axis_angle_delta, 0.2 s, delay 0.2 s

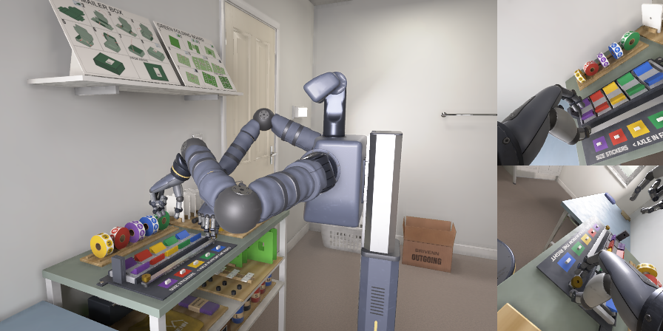R 468 73 40, 0 -1 -100, -12 99 -1, 31, tips 15 23 124, 24 69 125, 7 70 125, -10 40 66, -21 39 60. L 478 330 193, 0 0 -100, -100 0 0, 38, tips 15 -20 124, 24 -73 125, 6 -73 125, -10 -40 66, -22 -39 59. Base. Camera -113 1124 492, 38 -91 -16, -92 -38 0

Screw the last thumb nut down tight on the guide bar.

right position: 0.0 0.0 -0.5; rotation: 0.79 -0.51 -0.35 0.1; gripper: 2.1; thumb: 0.0 0.4 0.1; index: 0.0 -0.8 0.0; middle: 0.0 -0.6 0.1; little: 0.0 0.0 0.0
left position: 0.0 0.0 0.0; gripper: 3.8; thumb: 0.0 0.1 0.0; index: 0.0 0.0 0.0; middle: 0.0 0.0 0.0; ring: 0.0 0.0 0.0; little: 0.1 0.0 -0.1
base: 0.0 0.0 0.0
